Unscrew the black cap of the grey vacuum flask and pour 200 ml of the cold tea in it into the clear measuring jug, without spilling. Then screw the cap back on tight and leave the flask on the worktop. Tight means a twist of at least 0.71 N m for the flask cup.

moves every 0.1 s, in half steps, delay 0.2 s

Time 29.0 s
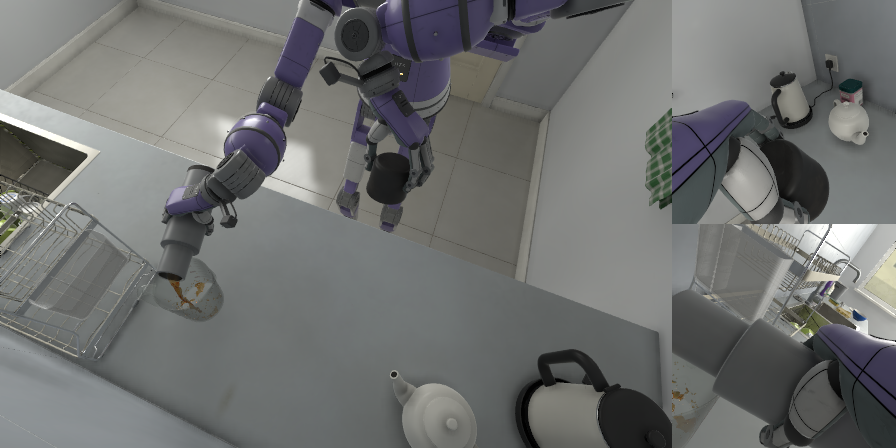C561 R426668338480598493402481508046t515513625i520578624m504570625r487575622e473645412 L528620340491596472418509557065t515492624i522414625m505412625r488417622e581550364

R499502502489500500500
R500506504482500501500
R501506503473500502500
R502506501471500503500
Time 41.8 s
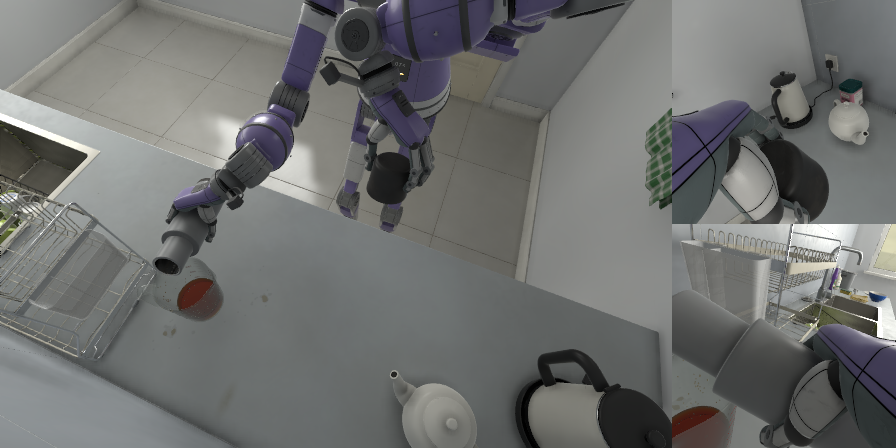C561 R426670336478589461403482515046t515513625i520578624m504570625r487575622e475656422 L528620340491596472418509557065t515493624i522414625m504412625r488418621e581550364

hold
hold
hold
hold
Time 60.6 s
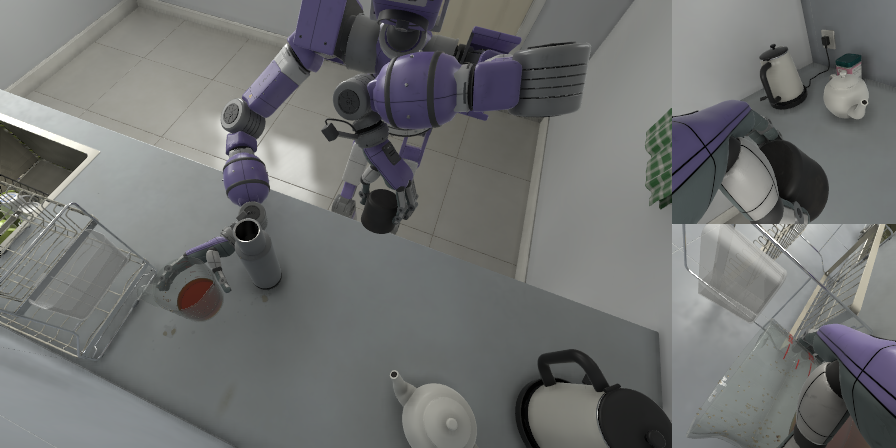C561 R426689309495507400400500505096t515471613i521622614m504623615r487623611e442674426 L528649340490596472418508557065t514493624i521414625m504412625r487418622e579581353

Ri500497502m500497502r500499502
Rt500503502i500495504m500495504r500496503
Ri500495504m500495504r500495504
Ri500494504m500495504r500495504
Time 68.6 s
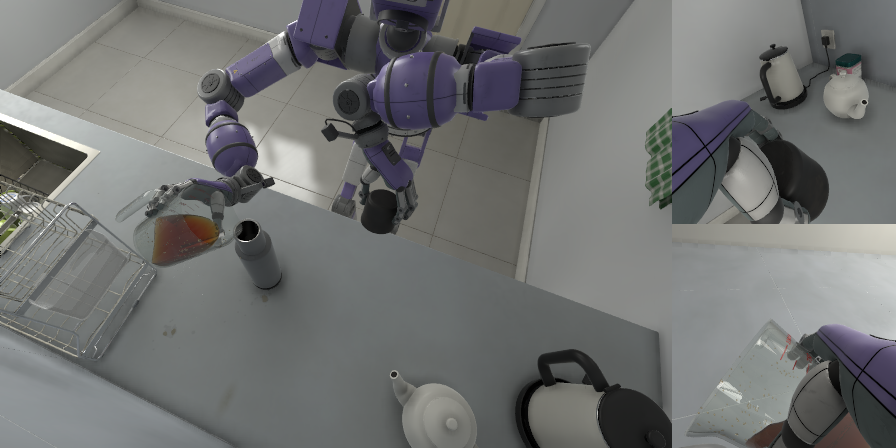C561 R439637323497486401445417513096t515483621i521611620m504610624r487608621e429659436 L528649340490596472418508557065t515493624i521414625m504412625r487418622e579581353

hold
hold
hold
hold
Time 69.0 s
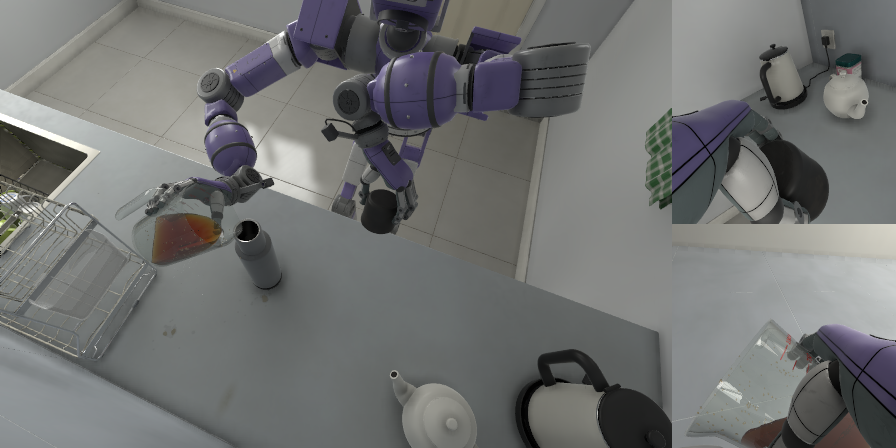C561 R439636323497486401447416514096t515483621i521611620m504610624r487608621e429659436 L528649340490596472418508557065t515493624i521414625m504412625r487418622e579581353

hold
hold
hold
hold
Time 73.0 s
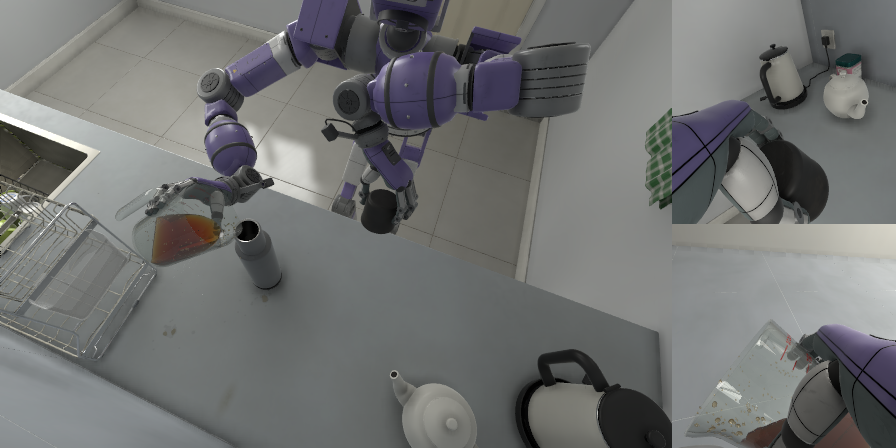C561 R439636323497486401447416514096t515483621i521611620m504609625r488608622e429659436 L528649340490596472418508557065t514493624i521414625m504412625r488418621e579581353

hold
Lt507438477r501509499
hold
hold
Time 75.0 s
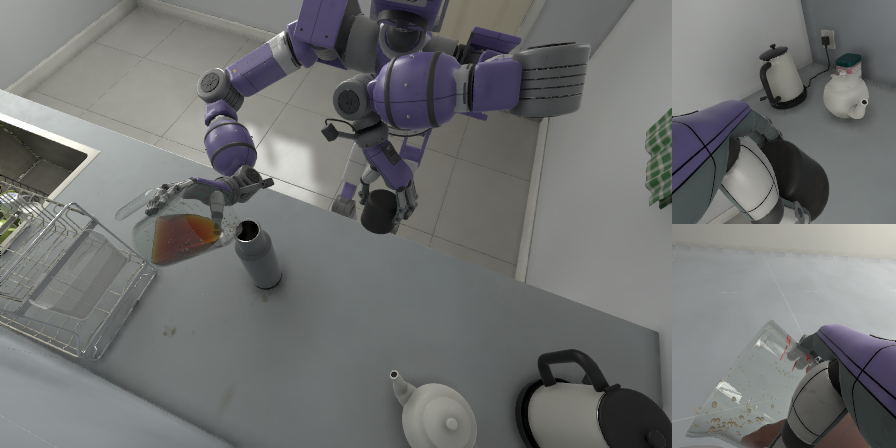C561 R439636323497486401447416514096t515483621i521611621m504609625r488608622e429659436 L528649340490596472418508557065t515493624i521414625m504412625r488418621e579581353

hold
R500496500499500502500
R502494501500500506500
R504492501498500510500
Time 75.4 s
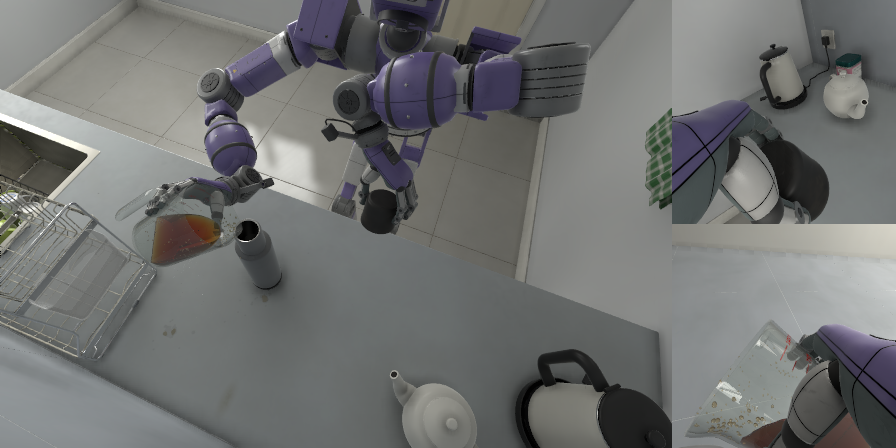C561 R439636323497486401447416514096t515483621i521611621m504609625r488608622e429659436 L528649340490596472418508557065t515493624i521414625m504412625r488418621e579581353

R504490501499500513500
R504490501499500513500
R502488501497500512500
R502490501498500510500
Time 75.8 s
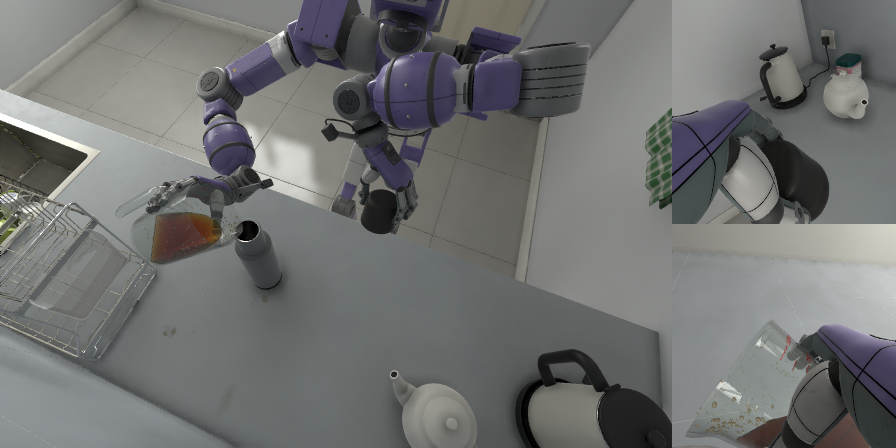C561 R440635323499485401454413514096t515483621i521611621m504609625r488608622e429658436 L528649340490596472418508557065t515493624i521414625m504412625r488418621e579581353

R503492499499500508500
hold
R502496501
R502496501499500502500
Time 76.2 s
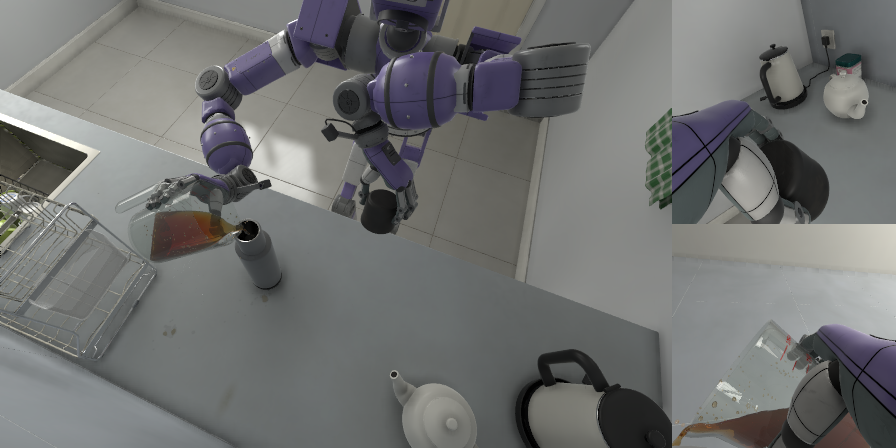C561 R440633323499484401458410515096t515483621i521611621m504609625r488608622e428657436 L528649340490596472418508557065t515493624i521414625m504412625r488418621e579581353

hold
hold
hold
hold
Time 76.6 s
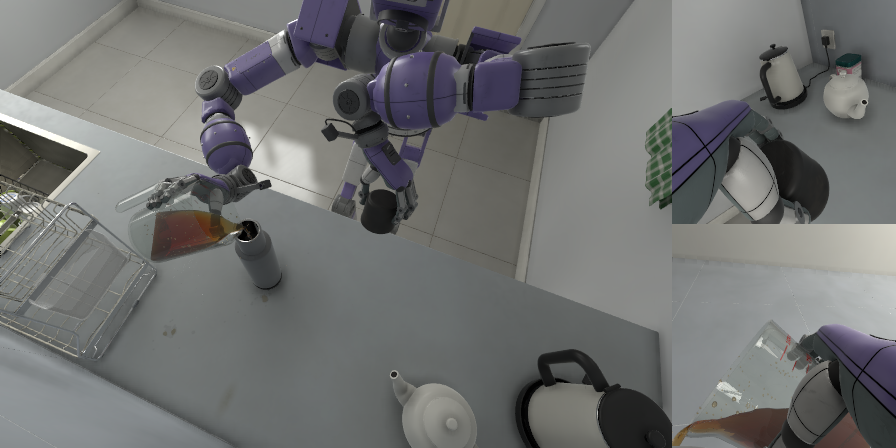C561 R441633323499484401459410515096t515483621i521611621m504609625r488608622e428657436 L528649340490596472418508557065t515493624i521414625m504412625r488418621e579581353

hold
R499502502499500497500
R497504501500500494500
R498506499502500490500
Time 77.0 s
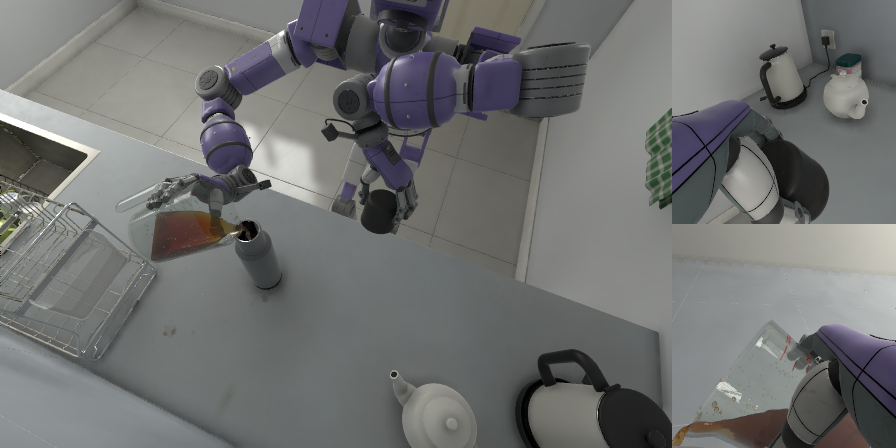C561 R441633323499484401458410515096t515483621i521611621m504609625r488608622e428657436 L528649340490596472418508557065t515493624i521414625m504412625r488418621e579581353

R496506499503500488500
R497510501503500488500
R496508500501500487500
R498504499
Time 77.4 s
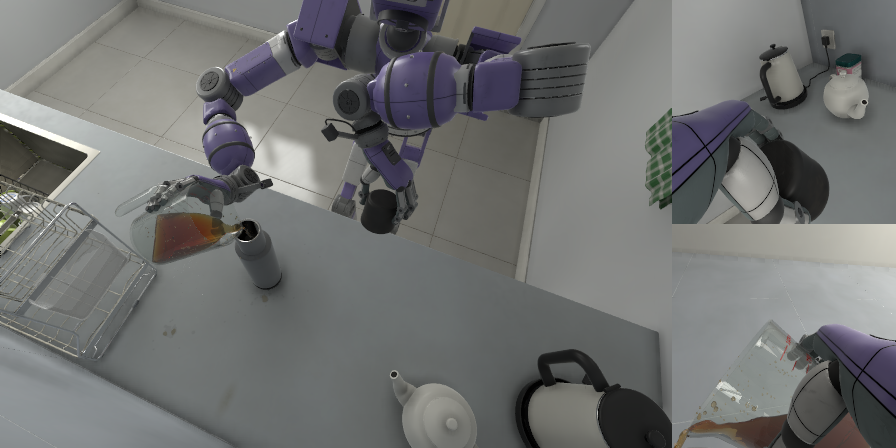C561 R440635323498485401451414514096t515483621i521611621m504609625r488608622e429658436 L528649340490596472418508557065t515493624i521414625m504412625r488418621e579581353

R500500500500500496500
R500500500
hold
hold
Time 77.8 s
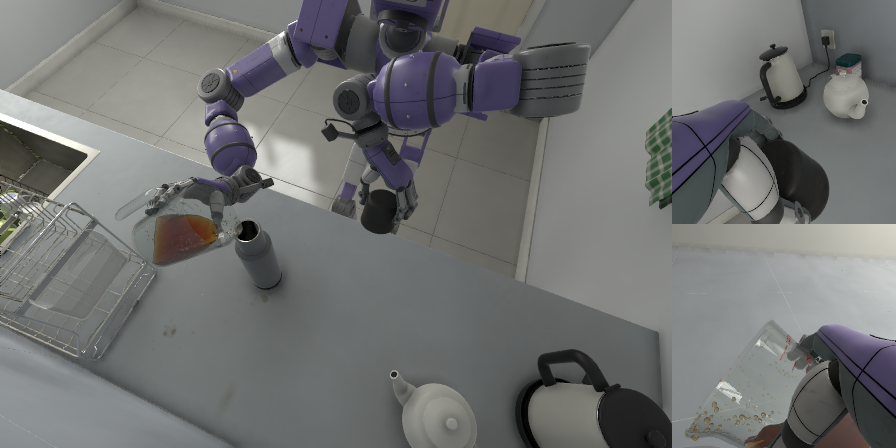C561 R439636323498486401447416514096t515483621i521611621m504609625r488608622e429659436 L528649340490596472418508557065t515493624i521414625m504412625r488418621e579581353

hold
hold
hold
hold
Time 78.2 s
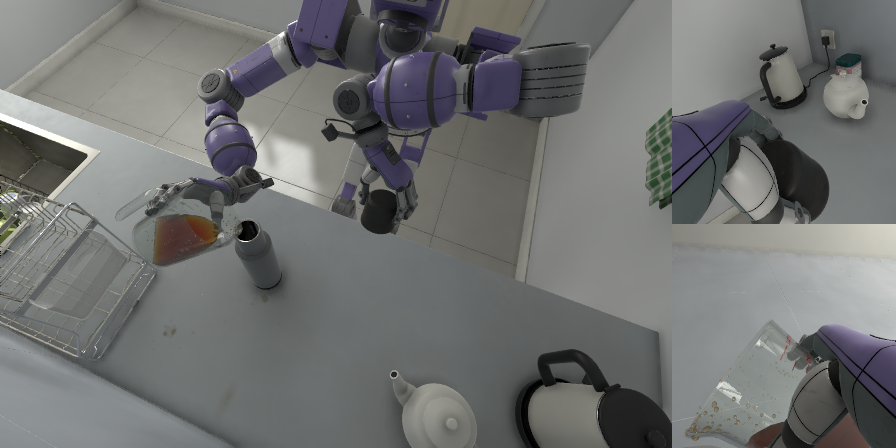C561 R439636323498486401447416514096t515483621i521611621m504609625r488608622e429659436 L528649340490596472418508557065t515493624i521414625m504412625r488418621e579581353

hold
hold
hold
hold
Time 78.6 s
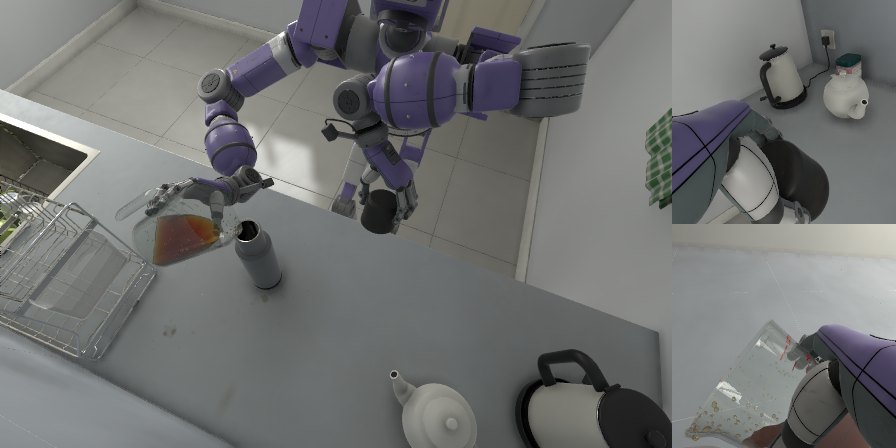C561 R439636323498486401447416514096t515483621i521611621m504609625r488608622e429659436 L528649340490596472418508557065t515493624i521414625m504412625r488418621e579581353

hold
hold
hold
hold
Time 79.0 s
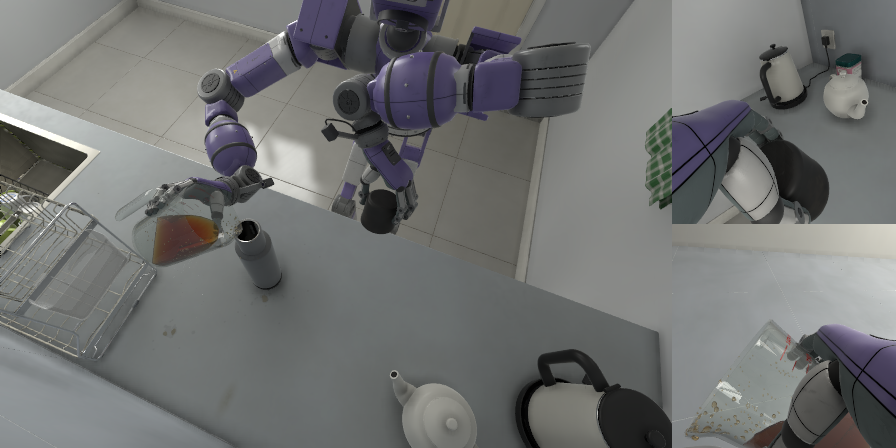C561 R439636323498486401447416514096t515483621i521611621m504609625r488608622e429659436 L528649340490596472418508557065t515493624i521414625m504412625r488418621e579581353

hold
hold
hold
hold
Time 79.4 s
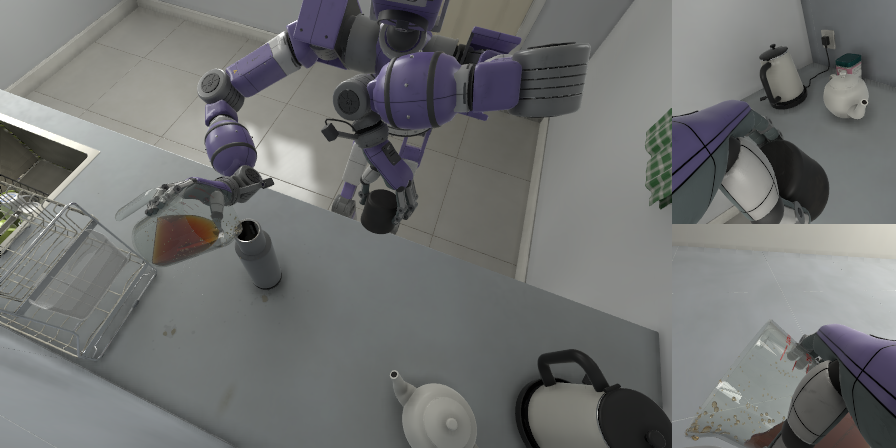C561 R439636323498486401447416514096t515483621i521611621m504609625r488608622e429659436 L528649340490596472418508557065t515493624i521414625m504412625r488418621e579581353

hold
hold
hold
hold
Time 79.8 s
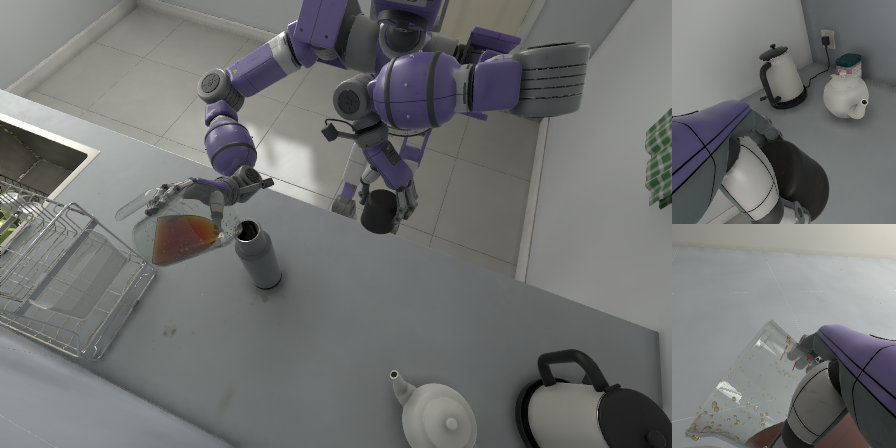C561 R439636323498486401447416514096t515483621i521611621m504609625r488608622e429659436 L528649340490596472418508557065t515493624i521414625m504412625r488418621e579581353

hold
hold
hold
hold
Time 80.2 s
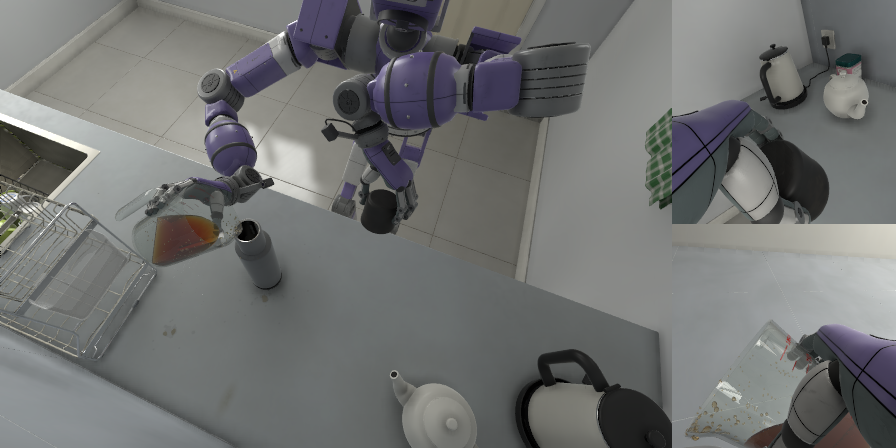C561 R439636323498486401447416514096t515483621i521611621m504609625r488608622e429659436 L528649340490596472418508557065t515493624i521414625m504412625r488418621e579581353

hold
hold
hold
hold
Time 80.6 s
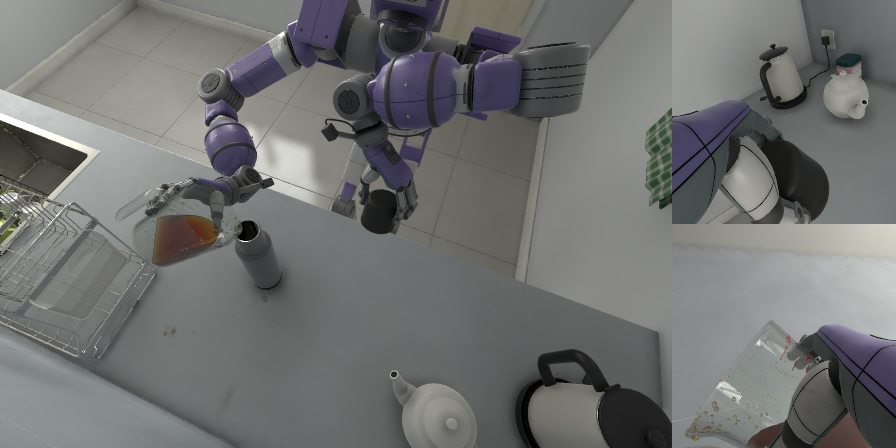C561 R439636323498486401447416514096t515483621i521611621m504609625r488608622e429659436 L528649340490596472418508557065t515493624i521414625m504412625r488418621e579581353

hold
hold
hold
hold
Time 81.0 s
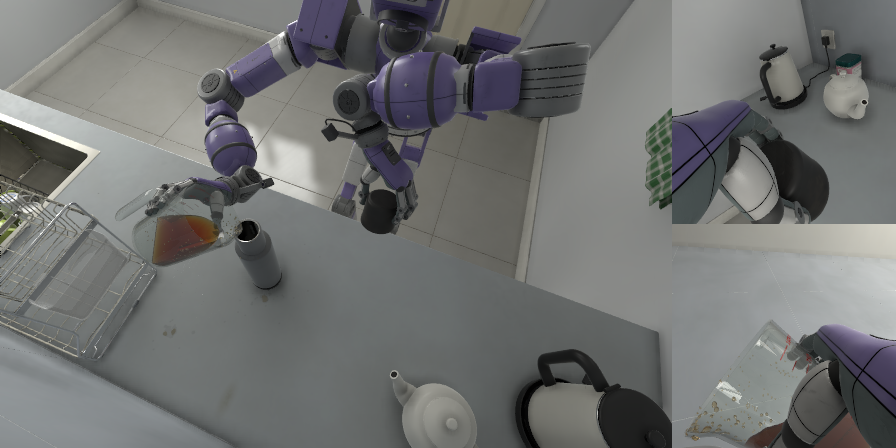C561 R439636323498486401447416514096t515483621i521611621m504609625r488608622e429659436 L528649340490596472418508557065t515493624i521414625m504412625r488418621e579581353

hold
hold
hold
hold
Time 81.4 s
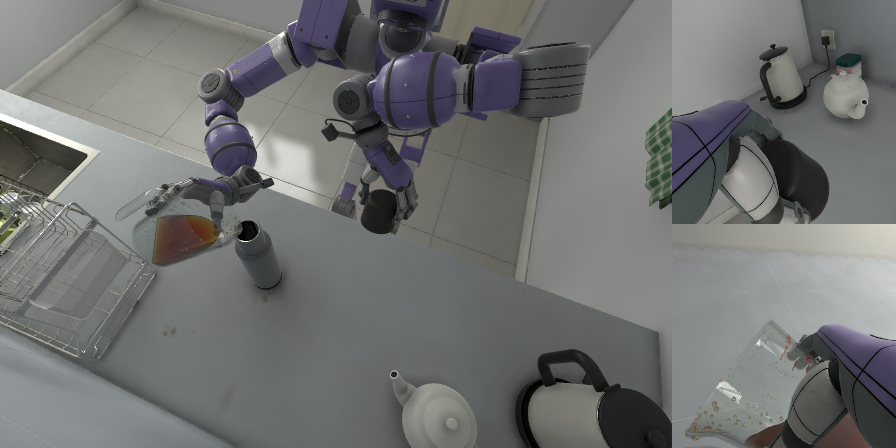C561 R439636323498486401447416514096t515483621i521611621m504609625r488608622e429659436 L528649340490596472418508557065t515493624i521414625m504412625r488418621e579581353

hold
hold
hold
hold
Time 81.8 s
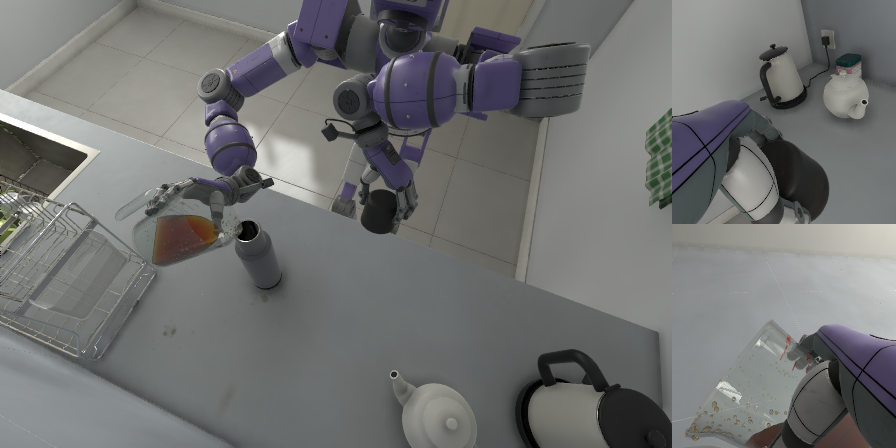C561 R439636323498486401447416514096t515483621i521611621m504609625r488608622e429659436 L528649340490596472418508557065t515493624i521414625m504412625r488418621e579581353

hold
hold
hold
hold
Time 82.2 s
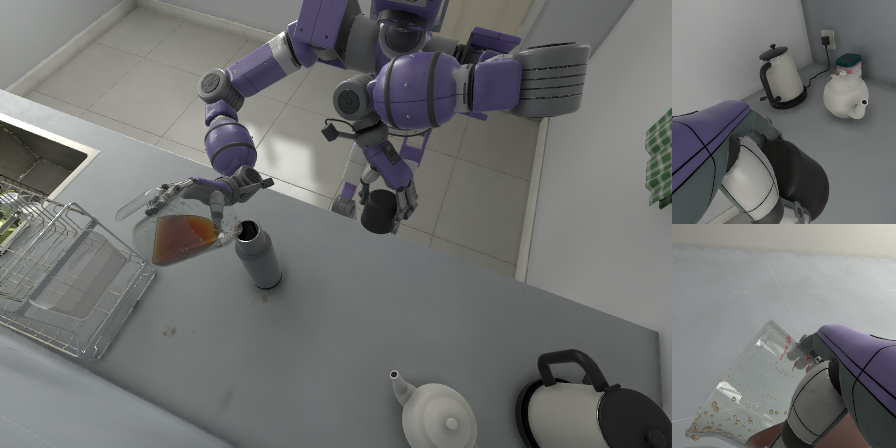C561 R439636323498486401447416514096t515483621i521611621m504609625r488608622e429659436 L528649340490596472418508557065t515493624i521414625m504412625r488418621e579581353

hold
hold
hold
hold
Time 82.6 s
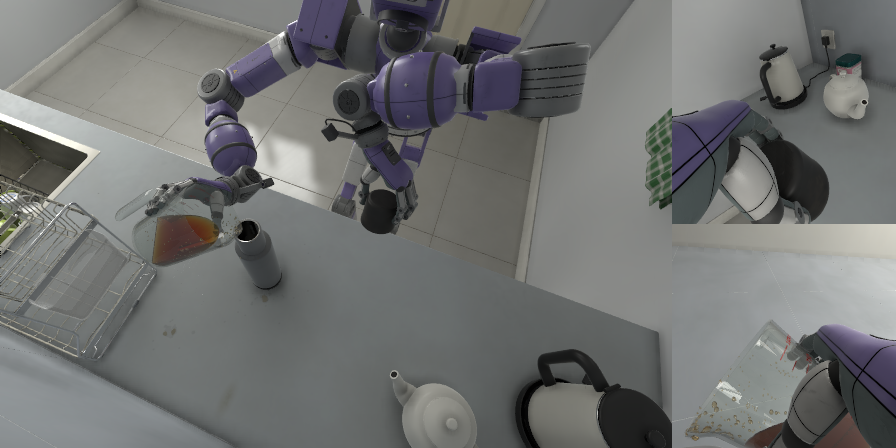C561 R439636323498486401447416514096t515483621i521611621m504609625r488608622e429659436 L528649340490596472418508557065t515493624i521414625m504412625r488418621e579581353

hold
hold
hold
hold
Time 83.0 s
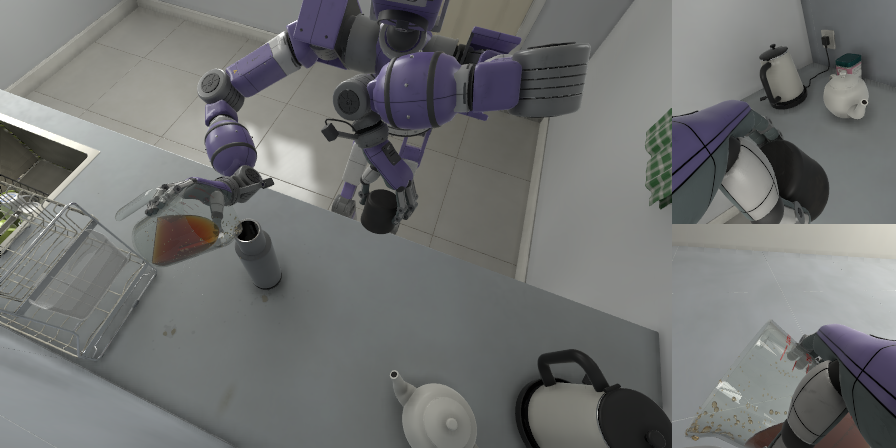C561 R439636323498486401447416514096t515483621i521611621m504609625r488608622e429659436 L528649340490596472418508557065t515493624i521414625m504412625r488418621e579581353

hold
hold
hold
hold
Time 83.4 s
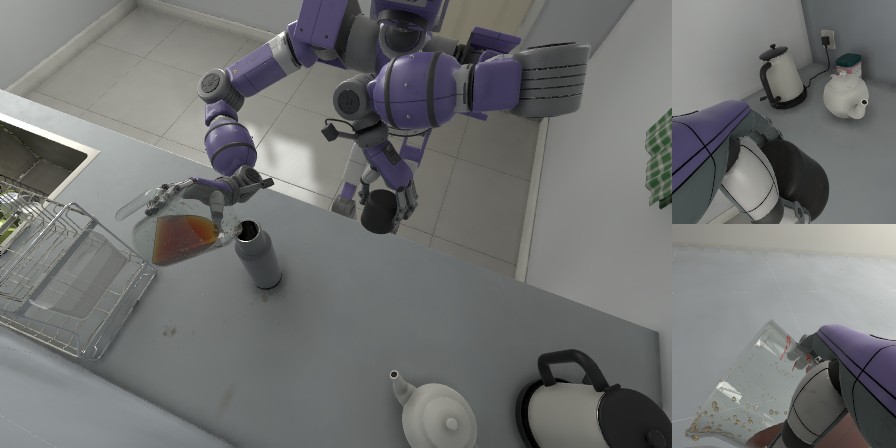C561 R439636323498486401447416514096t515483621i521611621m504609625r488608622e429659436 L528649340490596472418508557065t515493624i521414625m504412625r488418621e579581353

hold
hold
hold
hold
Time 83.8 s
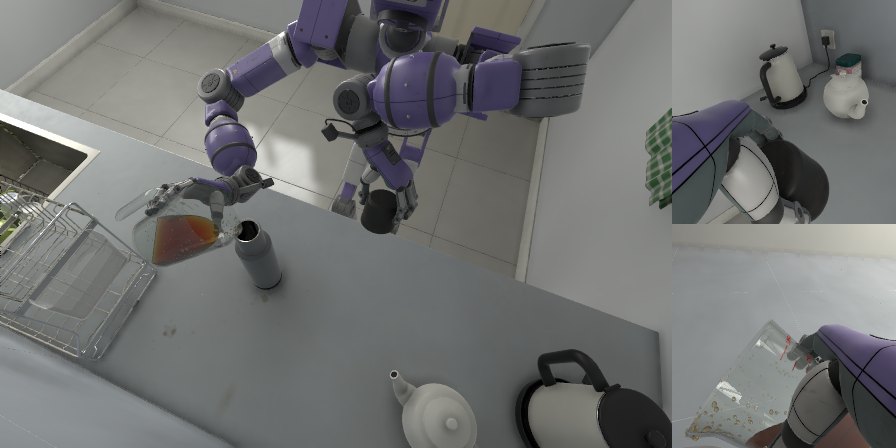C561 R439636323498486401447416514096t515483621i521611621m504609625r488608622e429659436 L528649340490596472418508557065t515493624i521414625m504412625r488418621e579581353

hold
hold
hold
hold
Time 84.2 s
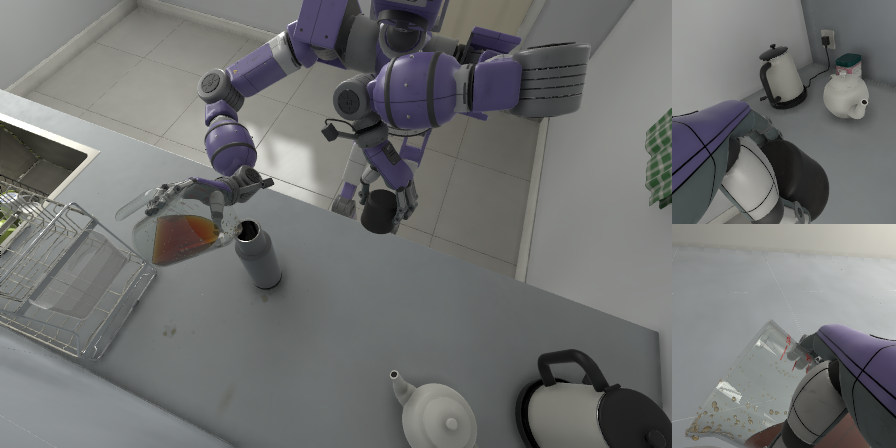C561 R439636323498486401447416514096t515483621i521611621m504609625r488608622e429659436 L528649340490596472418508557065t515493624i521414625m504412625r488418621e579581353

hold
hold
hold
hold
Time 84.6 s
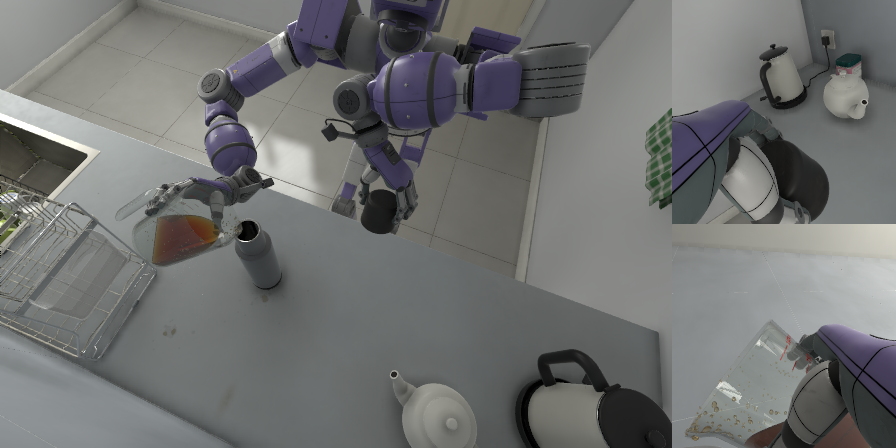C561 R439636323498486401447416514096t515483621i521611621m504609625r488608622e429659436 L528649340490596472418508557065t515493624i521414625m504412625r488418621e579581353

hold
hold
hold
hold
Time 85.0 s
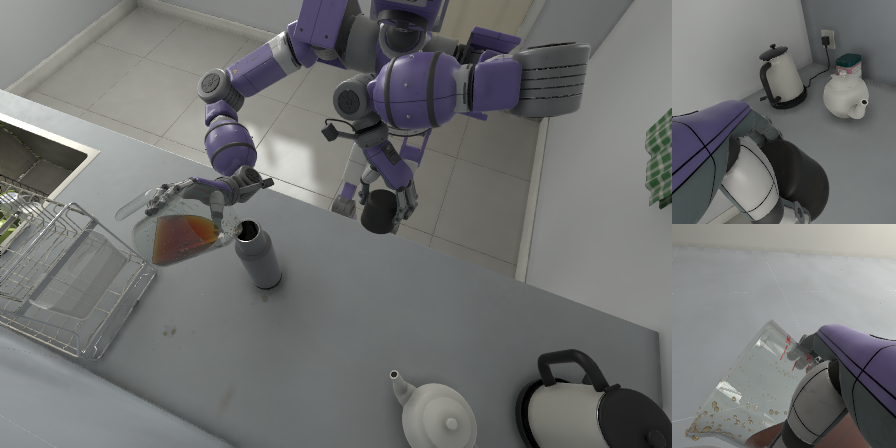C561 R439636323498486401447416514096t515483621i521611621m504609625r488608622e429659436 L528649340490596472418508557065t515493624i521414625m504412625r488418621e579581353

R502494501500500506500
R504492501500500511500i501475506m501483502r501489502
R504488501498500514500
R504488501497500514500
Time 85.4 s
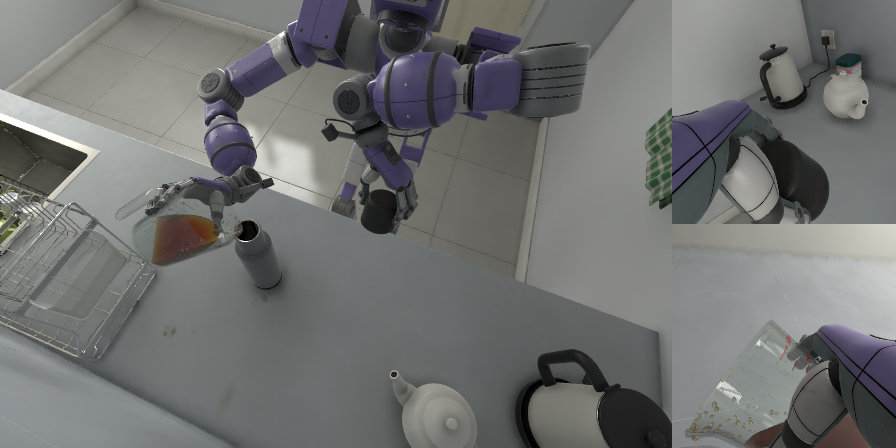C561 R440635323498485401450415514096t515483621i521611621m504609625r488608622e429659436 L528649340490596472418508557065t515493624i521414625m504412625r488418621e579581353

R502490501497500512500
R502492501498500510500
R504492501499500508500e496488499
R504494501500500506500
